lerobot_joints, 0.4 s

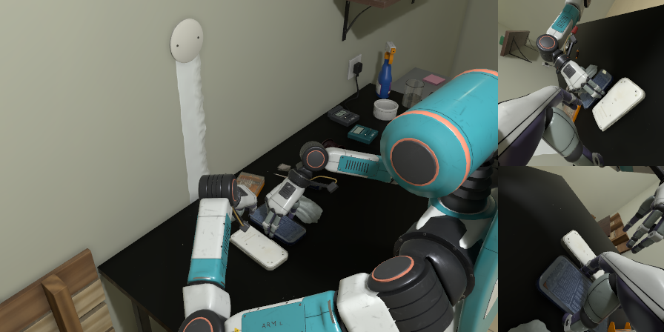R joints 42 39 -42 97 74 -69 -55, 527 -126 17, 19 -2 -98, 6 100 -1, 74, tips 14 2 122, 23 92 122, 6 91 123, -8 28 64, -17 31 56. L joints 58 32 -51 102 69 -70 -43, 553 26 124, 34 0 -94, 0 100 0, 92, tips 15 6 122, 24 -100 120, 7 -101 123, -8 -31 78, -18 -32 70. Torso joints 339. Camera -84 690 959, 54 -60 -59, -75 -66 -1
{"right_j1.pos": 41.8, "right_j2.pos": 39.3, "right_j3.pos": -42.0, "right_j4.pos": 97.1, "right_j5.pos": 74.1, "right_j6.pos": -69.2, "right_j7.pos": -55.3, "right_grip.pos": 80, "right_thumb_x.pos": 14.2, "right_thumb_y.pos": 2.1, "right_thumb_z.pos": 122.4, "right_index_x.pos": 23.4, "right_index_y.pos": 91.5, "right_index_z.pos": 122.3, "right_middle_x.pos": 6.5, "right_middle_y.pos": 91.0, "right_middle_z.pos": 123.1, "right_ring_x.pos": -7.7, "right_ring_y.pos": 28.4, "right_ring_z.pos": 63.9, "right_little_x.pos": -17.2, "right_little_y.pos": 30.6, "right_little_z.pos": 56.3, "left_j1.pos": 57.6, "left_j2.pos": 32.1, "left_j3.pos": -50.9, "left_j4.pos": 102.2, "left_j5.pos": 69.2, "left_j6.pos": -69.8, "left_j7.pos": -43.1, "left_grip.pos": 99, "left_thumb_x.pos": 15.1, "left_thumb_y.pos": 6.4, "left_thumb_z.pos": 122.0, "left_index_x.pos": 23.9, "left_index_y.pos": -99.9, "left_index_z.pos": 120.3, "left_middle_x.pos": 6.8, "left_middle_y.pos": -100.9, "left_middle_z.pos": 123.1, "left_ring_x.pos": -8.4, "left_ring_y.pos": -31.2, "left_ring_z.pos": 77.9, "left_little_x.pos": -18.5, "left_little_y.pos": -32.2, "left_little_z.pos": 70.1, "t1.pos": 338.8}

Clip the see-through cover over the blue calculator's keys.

{"right_j1.pos": 41.6, "right_j2.pos": 39.2, "right_j3.pos": -42.1, "right_j4.pos": 96.8, "right_j5.pos": 73.9, "right_j6.pos": -68.8, "right_j7.pos": -55.7, "right_grip.pos": 64, "right_thumb_x.pos": 15.2, "right_thumb_y.pos": 20.1, "right_thumb_z.pos": 121.4, "right_index_x.pos": 23.3, "right_index_y.pos": 83.5, "right_index_z.pos": 123.3, "right_middle_x.pos": 6.5, "right_middle_y.pos": 81.0, "right_middle_z.pos": 122.1, "right_ring_x.pos": -8.0, "right_ring_y.pos": 28.7, "right_ring_z.pos": 62.8, "right_little_x.pos": -16.7, "right_little_y.pos": 30.6, "right_little_z.pos": 56.8, "left_j1.pos": 57.7, "left_j2.pos": 32.1, "left_j3.pos": -50.9, "left_j4.pos": 102.1, "left_j5.pos": 69.3, "left_j6.pos": -69.8, "left_j7.pos": -43.2, "left_grip.pos": 99, "left_thumb_x.pos": 14.8, "left_thumb_y.pos": 6.9, "left_thumb_z.pos": 122.4, "left_index_x.pos": 23.8, "left_index_y.pos": -100.0, "left_index_z.pos": 120.7, "left_middle_x.pos": 6.8, "left_middle_y.pos": -100.7, "left_middle_z.pos": 123.1, "left_ring_x.pos": -8.4, "left_ring_y.pos": -31.0, "left_ring_z.pos": 77.5, "left_little_x.pos": -18.2, "left_little_y.pos": -32.4, "left_little_z.pos": 70.6, "t1.pos": 338.8}
